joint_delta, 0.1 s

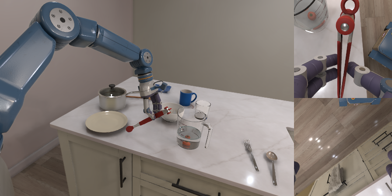R joints 161 0 81 0 -79 -90, 547 -225 1242, 0 0 -100, 0 100 0, 126, tips 0 -75 146, 12 74 147, -12 74 147. L joints 141 35 73 -9 -60 10, 609 413 1061, 15 -28 -95, -87 -50 2, 8, tips 0 12 144, 12 -12 145, -12 -13 145. Torso joints 754. Camera 241 -145 1429, 47 79 -40, 87 -50 3

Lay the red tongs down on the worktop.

R500500500501499500500 L458443521490546527492t500482490i500517492m500515493
